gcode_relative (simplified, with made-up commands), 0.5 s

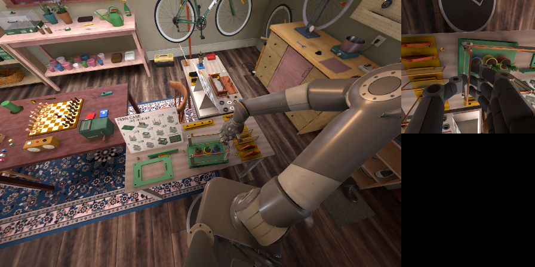R 451 130 205, -5 11 -99, -42 90 12, 0, tips 0 -12 175, 30 9 178, 0 9 177, -30 8 178. Base. Head 16 58. Camera 6 175 946, 50 15 -85, 28 -96 0

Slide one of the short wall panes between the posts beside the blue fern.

G91 G1 X0.1 Y0.3 Z-41.9
M100 (thumb) 0.0 -5.0 4.0
M100 (index) 0.0 2.0 1.0
M100 (middle) 0.0 2.8 1.8
M100 (ring) 0.0 2.5 1.2
